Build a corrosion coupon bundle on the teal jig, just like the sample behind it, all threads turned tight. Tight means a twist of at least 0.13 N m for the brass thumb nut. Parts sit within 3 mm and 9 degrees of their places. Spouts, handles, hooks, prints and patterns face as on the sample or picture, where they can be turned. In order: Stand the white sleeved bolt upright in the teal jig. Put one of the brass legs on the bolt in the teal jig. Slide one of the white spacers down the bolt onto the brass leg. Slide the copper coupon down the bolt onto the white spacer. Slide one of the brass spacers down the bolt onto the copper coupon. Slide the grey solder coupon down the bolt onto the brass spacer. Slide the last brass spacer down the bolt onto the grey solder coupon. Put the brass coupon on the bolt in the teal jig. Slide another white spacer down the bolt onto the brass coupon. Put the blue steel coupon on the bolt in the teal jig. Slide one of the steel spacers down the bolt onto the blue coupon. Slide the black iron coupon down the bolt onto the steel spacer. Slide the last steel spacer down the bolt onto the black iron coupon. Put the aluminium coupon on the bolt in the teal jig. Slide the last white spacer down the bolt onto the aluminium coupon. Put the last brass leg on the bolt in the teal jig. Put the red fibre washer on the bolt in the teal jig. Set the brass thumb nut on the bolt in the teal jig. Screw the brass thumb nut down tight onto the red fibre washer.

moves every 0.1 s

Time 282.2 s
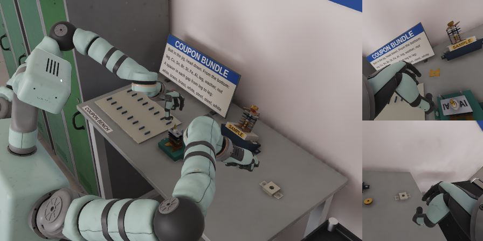C538 R545695454508593537598500478010t514523590i514556592m505536562e502647369 L502710533521597487451499413033t513492593i513429593m506464562e415642544

L510505510499483498500
L510506510500482498500
L510508509500482497500
L510508508500483497500
L510508508500483497500
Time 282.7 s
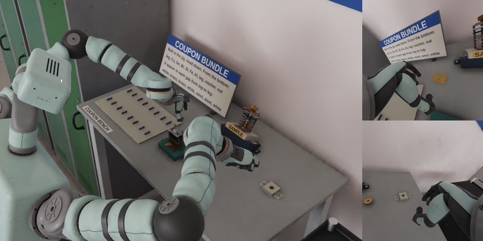C538 R545695453508593537598500478010t514523590i514556592m505536562e502647369 L509714538528596494482499402034t513492593i512429593m506464562e425646538

L509509509500483497500
L509511508500483498500
L509511508500482498500
L508512507501482497500
L508512507501483497500
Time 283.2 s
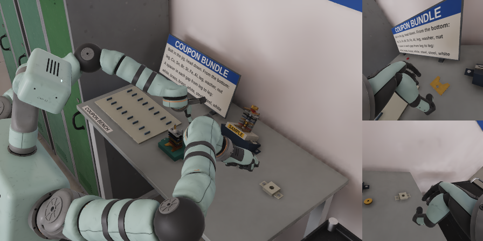C538 R545695454508593537598500478010t514523590i514556592m505536562e502647369 L515721543532595505516499401034t513492593i512429593m506464562e435654530

L507511506501485498500
L505509505501487498500
L502505503501492498500
hold
hold
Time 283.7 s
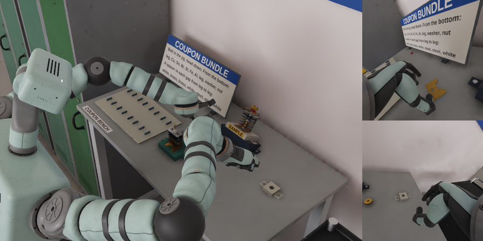C538 R545695454508593537598500478010t514523590i514556592m505536562e502647369 L518726546533593512535500406034t513492593i512429593m506464562e440661525

L498498500500500500500
hold
L500502501
L505509502
L508516503500500501500
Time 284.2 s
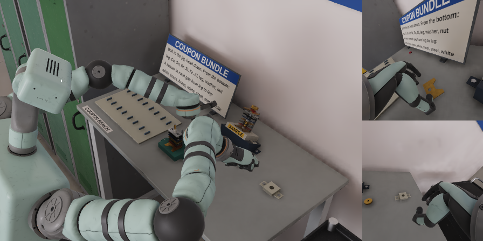C538 R545695453508593537598500478010t514523590i514556592m505536562e502647369 L520729546533594512535500406034t513492593i512429593m506464562e442664524

L507518503
L504515502
L501511500
L498507500
hold
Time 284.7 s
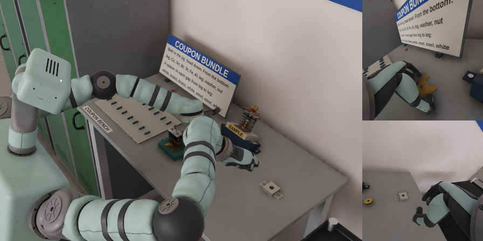C538 R545695453508593537598500478010t514523590i514556592m505536562e502647369 L522735547532594512535500406034t514492592i513429593m506464562e444672522

Lt500501500
hold
hold
Lt499496499i500504499
Lt499494499i500505499
hold
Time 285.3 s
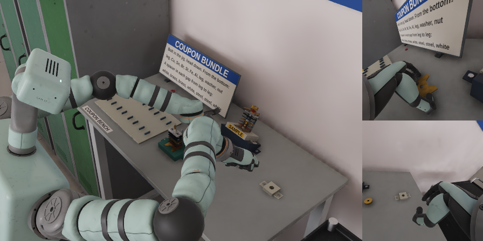C538 R545695453508593537598500478010t514523590i514556592m505536562e502647369 L522735547532594512535500406031t514491591i513431592m506464562e444672522

Li500504499
Lt499494500i500505500
Li501505500
Lt499497500i500501500
Li500502499
Lt499494499i500505499m500500498
Lm500500497
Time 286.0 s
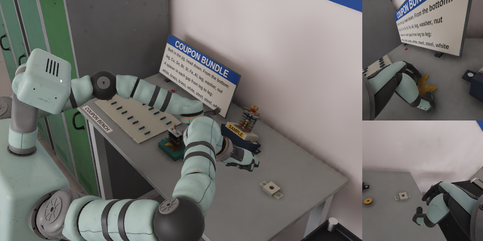C538 R545695453508593537598500478010t514523590i514556592m505536562e502647369 L522735547532594512535500406027t514489591i513435591m506464561e444672522

hold
Lm500500497
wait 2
L498497501i501505499m500500497
L498492501
L498484500
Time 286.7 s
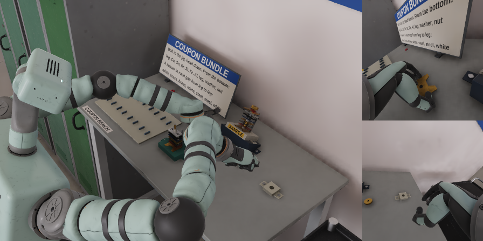C538 R545695454508593537598500478010t514523590i514556592m505536562e502647369 L522734547532594512535500406027t514488591i513434592m506464556e444671522

L498477498m500500498
L498472494500504500500
L499470490500509500500
L500479486500513500500m500499499
L501489482499516500500
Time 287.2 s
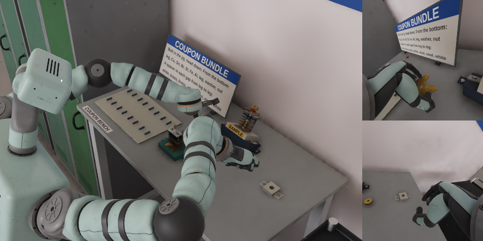C538 R545695453508593537598500478010t514523590i514556592m505536562e502647369 L523722543533594508523500403027t513488591i514434592m506463554e441661523

L502495480499518500500
L503496480500519500500
L502497480500519500500
L502498480500518500500
L502498480499518499500
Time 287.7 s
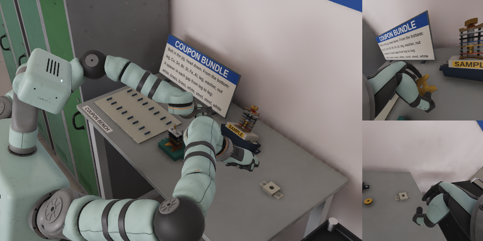C538 R545695453508593537598500478010t514523590i514556592m505536562e502647369 L525721531534594496489500401027t513488591i514434592m506463553e438656526

L502498480499518499500
L502498480500518500500
L503499480500519500500
L503499480500519500500
L502498480499518500500
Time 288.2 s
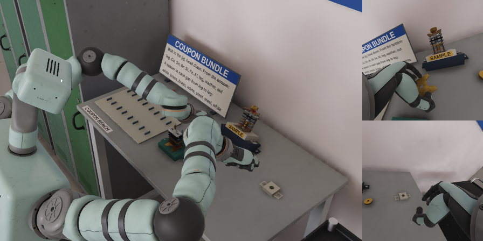C538 R545695453508593537598500478010t514523590i514556592m505536562e502647369 L527721519530594485455500411027t513488591i514434592m506463553e436655529

L502498480499518500500t501495499
L502498480500518500500
L503498480500518499500
L503499480499519499500
L503500480499519500500
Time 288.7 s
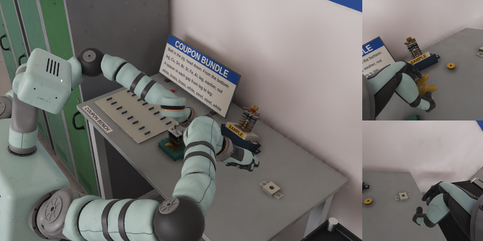C538 R545695453508593537598500478010t514523590i514556592m505536562e502647369 L529721508523594475427500432027t514488591i514434592m506463553e435657532

L503502480500518500500
L502508482500516500500
L501513485499513500500
L500516491499508499500
L499518497500503499500
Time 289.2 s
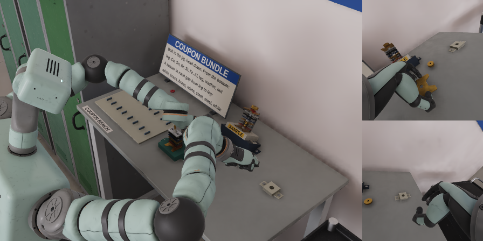C538 R545695453508593537598500478010t514523590i514556592m505536562e502647369 L531727499516594469412500453027t514488591i514434592m506463553e437664532

L498517499
L498516500
L498513500
L498508500
L498503500
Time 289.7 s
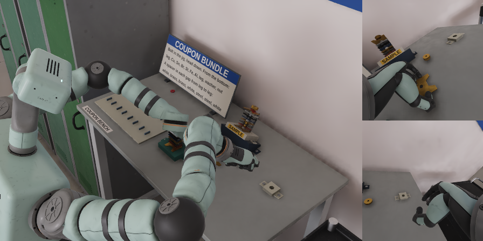C538 R545695453508593537598500478010t514523590i514556592m505536562e502647369 L531735499516594470411500454027t514488591i514434592m506463553e439669532

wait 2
Lt500496499i500504499
Lt500499500i500501500
Lt500501500i500499500
Lt499502500
Lt499503500i500497500
Lt500504501
Lt501506504i500494503m500500501
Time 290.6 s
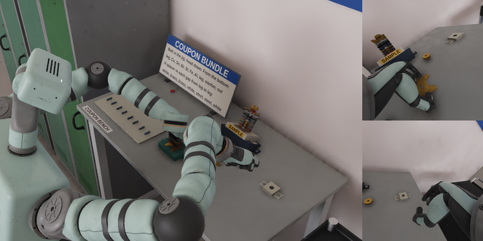C538 R545695453508593537598500478010t514523590i514556592m505536562e502647369 L531735499516594470411500454030t514490591i513432592m506463553e439669532

Lt501506504m500501505
Lt500506504i499496503m500500505
Lt499506502i499498501m500500505
Lt498506502m500500505
L499501500t497506501
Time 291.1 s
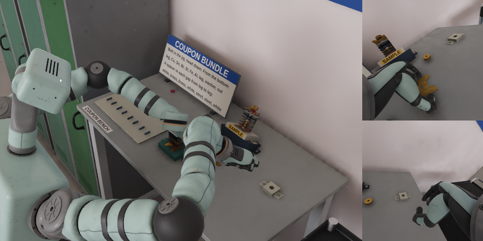C538 R545695453508593537598500478010t514523590i514556592m505536562e502647369 L531735499516594469411500454035t516493594i513428595m506463559e439669532

Lt496505501
L498500499t495505500i499499500
L498499499
Lt495504500
Lt495503500i501500500
Li501501500
Lt496501500
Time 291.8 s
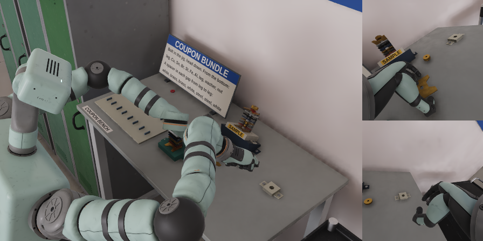C538 R545695453508593537598500478010t514523590i514556592m505536562e502647369 L531734498516594469411500454039t512496594i513428595m506463562e439668532

Rt500497500i500503500 L498499501
Rt499491501i499508499 L498495501t497500500
R498499501t497488502i498513500 L499488501
R496503507500497500500t499489502i499512502 L499478500t501498499
R494509515501493500500t499491501i499508502 L498469500500499500500t503497499
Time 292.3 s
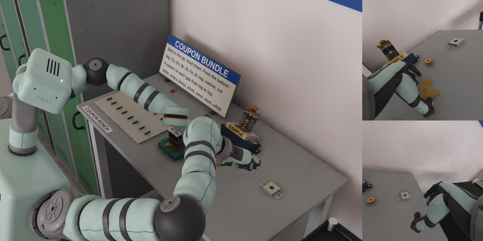C538 R544696456507593537598500481029t512511592i513569593m505536562e503647370 L531728499516594470411500454037t510496594i513428595m506463562e438666532

R492516524501488500500 L496460501500495500500
R490521531501485499500 L493456504499490500500
R489523533501484499500 L483461515499487500500
R488524535502483500500 L472469525500486500500
R488524536502483500500 L466478532500487500500
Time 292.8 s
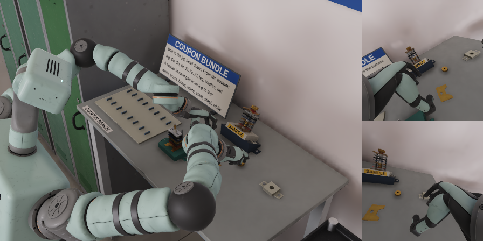C538 R539709473496592539600500510034t512507592i513571593m505536562e508649380 L522708507523594473423500436035t512493594i513428595m506463562e430651535

R488523535502483500500 L463485535500488500500
R488524534502483501500e511510529 L462488536500488500500
R489523534502484500500e510510530 L462488536500488500500
R490520531502485500500 L462488535500488500500
R491517526501487500500 L462489535500487501500
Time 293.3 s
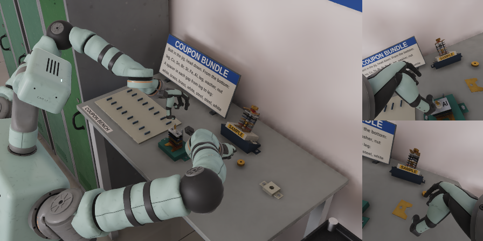C538 R533722491484591538592500539034t512507592i513571593m505536562e514654395 L503702526529593478440501420035t512493594i513428595m506463562e411641546

R493512519501491500500 L462489535500487501500
R495508512501494500500 L462488536500488501500
R497503506501497500500 L462488536500488500500
L462489536500488500500
L462490536500488501500
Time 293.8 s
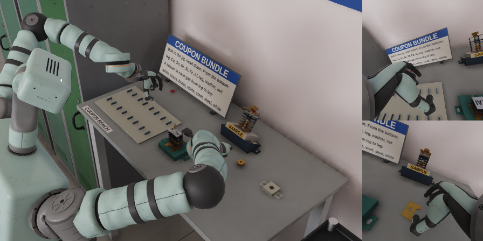C538 R532725496481591538589500546034t512507592i513571593m505536562e515657400 L483696546534593485459500409035t512493594i513428595m506463562e391638554

L463492536500488501500
L463494536500487500500e467502506
L462496536500487500500
L462498535500488501500
L463500535501488501500e470517508
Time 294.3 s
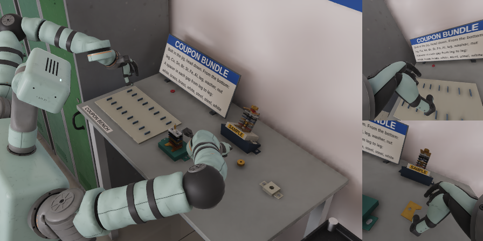C538 R532725496481591538589500546034t512507592i513571593m505536562e515657400 L463694566537593492481499402035t512493594i513428595m506463562e370641558

L467500532501489500500
L472501527500491500500
L479500520500493501500
L485499513501495501500
L492499506501497500500
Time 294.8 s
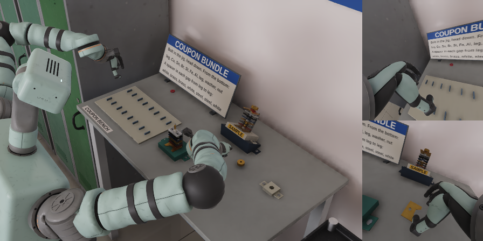C538 R532725496481591538589500546034t512507592i513571593m505536562e515657400 L451695578538593498495500400035t512493594i513428595m506463562e358648559

hold
R500499499
hold
L499498499
hold
R497503502
R495512507
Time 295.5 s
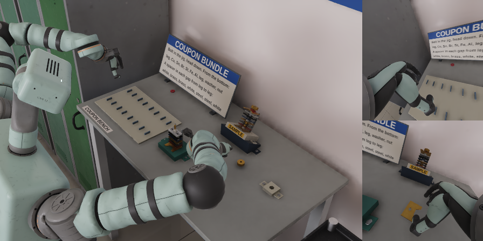C538 R532726497481591538589500546034t512507592i513571593m505536562e515657400 L451695578538593498495500400035t512493594i513428595m506463562e358648559

R494517509500499500500
R495518507
R497515503
R498510500
R498505499
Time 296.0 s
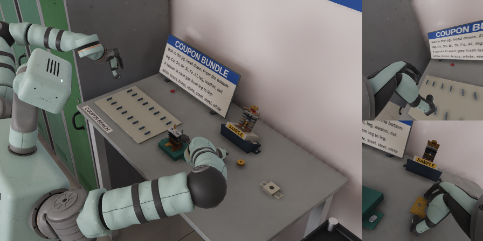C538 R530735500480591538589500546034t512507592i513571593m505536562e517663405 L451695578538593498495500400035t512493594i513428595m506463562e358648559

R499502499t501500500
hold
Rt500500501
Rt500500501
Rt500506499i500495499
hold
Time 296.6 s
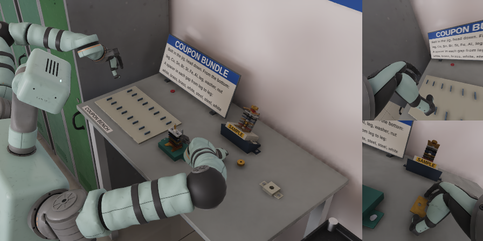C538 R530735500480591538589500546033t513508592i513571593m505536562e517663405 L451695578538593498495500400035t512493594i513428595m506463562e358648559

hold
Rt500504499i501497499
Rt500505500i501495500
R499500498i500497500
Rt499501500
Rt499504499i500495499m500500498
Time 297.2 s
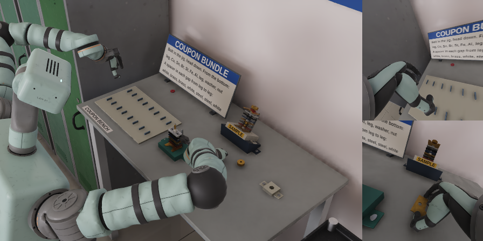C538 R530735500481591538589500546026t514513591i513567592m505536562e517663405 L451695578538593498495500400035t512493594i513428595m506463562e358648559

Ri501494498m500500497
hold
Rt500505499m500500497
Rm500500497
hold
R500498499
R500494499m500500497
R499488499500502500500
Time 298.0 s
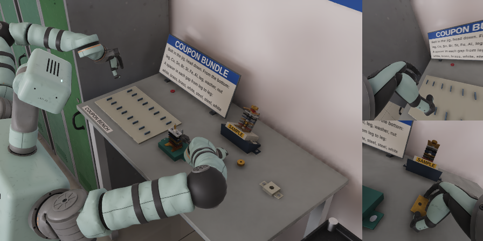C538 R530734500481591538589500546026t514513591i514567591m505536556e517663405 L451695578538593498495500400035t512493594i513428595m506463562e358648559

R498482499500505500500
R494479500500509500500e496487506
R488480502500514500500m500501499e494485512
R484480504500518500500
R482481506500519500500
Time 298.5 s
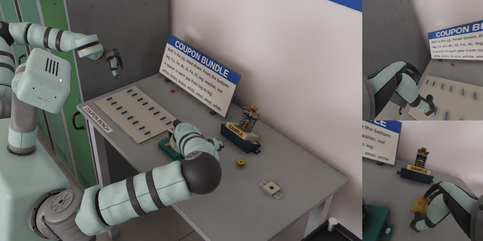C538 R525724501490590542597500523027t514513591i514567591m505537554e514655409 L451695578538593498495500400035t512493594i513428595m506463562e358648559

R482481506500518500500
R481481506500518500500
R481481506499518500500
R481481506499518500500
R481481506500518500500
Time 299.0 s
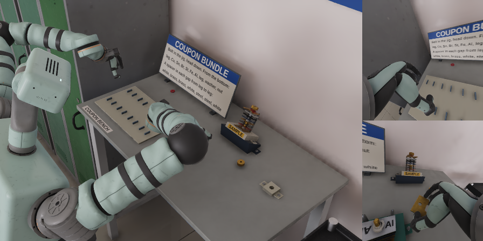C538 R515714505505591542599500489027t514513591i514567591m505537553e507646422 L451695578538593498495500400035t512493594i513428595m506463562e358648559

R481481506500519500500
R482482506500518500500
R482482506500518500500
R482483506500518500500
R483485506500518499500
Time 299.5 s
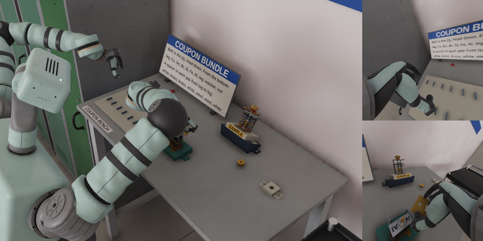C538 R506705509519590538589500455027t514513591i514567591m505537553e496639436 L451695578538593498495500400035t512493594i513428595m506463562e358648559

R483488506500518500500
R483491505500518500500
R484495505500518500500
R485499505500518500500
R487504504500516500500
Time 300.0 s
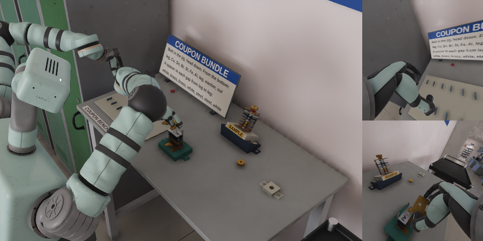C538 R497703513531591529569500427027t514513591i514567591m505537553e484639449 L451695578538593498495500400035t512493594i513428595m506463562e358648559

R489508503500513500500
R493507501500508500500
R497502500500503500500
hold
R500498498
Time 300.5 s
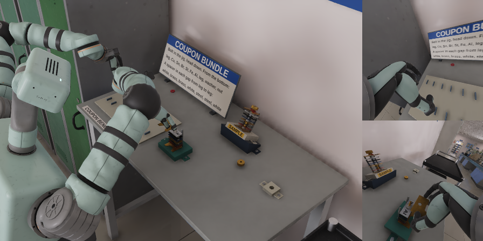C538 R495706514534591525561500421027t514513591i514567591m505537553e481641454 L451695578538593498495500400035t512493594i513428595m506463562e358648559

hold
hold
hold
R501499498
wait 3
R506500502
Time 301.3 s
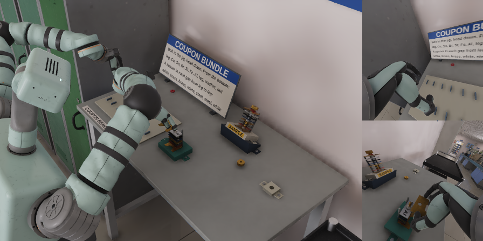C538 R496706513534591526561500421027t514513591i514567591m505537553e481641454 L451695578538593498495500400035t512493594i513428595m506463562e358648559

R511501506501501499500
R511502507
R508503504
R503504501
R500504499
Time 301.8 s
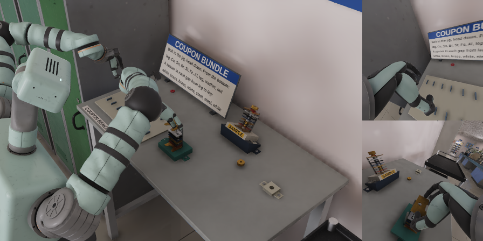C538 R500708517535590526560500420027t514513591i514567591m505537553e481644456 L451695578538593498495500400035t512493594i513428595m506463562e358648559

R499505499
R500505499
R500505498
R500506498
R500506498
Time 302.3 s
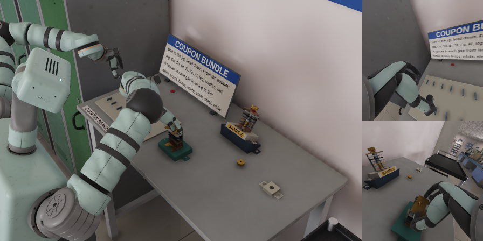C538 R500712517535590526560500420027t514513591i514567591m505537553e482647457 L451695578538593498495500400035t512493594i513428595m506463562e358648559

R500504499
R499502499
hold
hold
hold
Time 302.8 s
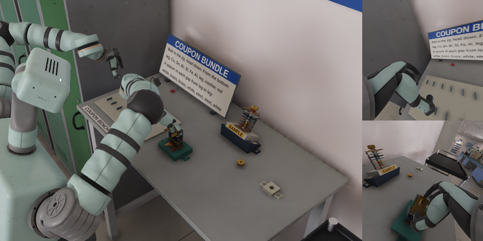C538 R500714517535590526560500420027t514513591i514567591m505537553e482648457 L451695578538593498495500400035t512493594i513428595m506463562e358648559

hold
Rt501503500i500497500
Rt500501500i500499500
Rt500499500i500501500
Rt498498500i500502500
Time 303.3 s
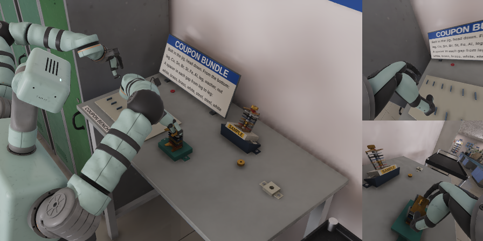C538 R500714517535590526560500420027t514513591i513567591m505537553e482648457 L451695578538593498495500400035t512493594i513428595m506463562e358648559

Rt498497500i500503500
R500498498t500495503i500505503m500499503
Rt500495503m500500505
Ri499502502m500500505
Rm500500505
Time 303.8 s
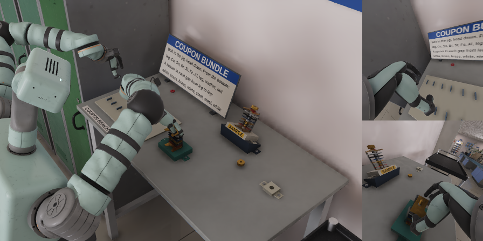C538 R500714517535590526560500420035t513507594i513572594m505537558e482648457 L451695578538593498495500400035t512493594i513428595m506463562e358648559

Rm500500504
R500497499m500500503
R500496498m500500502
hold
hold
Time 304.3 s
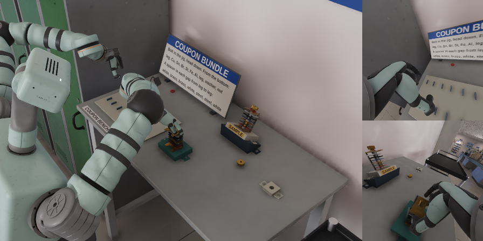C538 R500713517535590526560500420035t513506594i512572594m505537562e482647457 L451695578538593498495500400035t512493594i513428595m506463562e358648559

R498493498 L507503503500499501500t500499499i500501498
R496488496 L515510509500498502500t501494497i501507497
R496481492500498500500 L524516515500497504500t501489497i501512497
R497477487500496500500 L531521520500497505500t501493499i500502500
R509480476500492501500 L535523521501496505500t501489497i501510496m500500499
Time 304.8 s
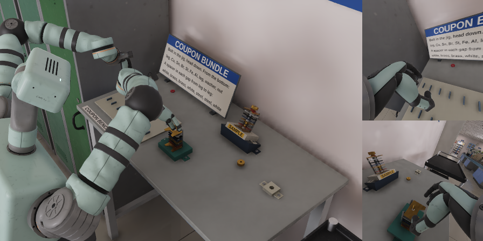C538 R499706514534590527563500422035t513506594i512572594m505537562e482641453 L460703585532595499499499400023t513485591i514437592m506463562e372646561

R523487465499489501500 L535523522501496504500t500497500i500504500m499500501
R530490459499488501500 L535523522501496504500
R531492458499488501500 L535523522501496504500
R530492459498488501500 L534524522500496504500t500501499i500503499
R530492460498488500500 L533523522500496504500t501491497i502511496m500500498
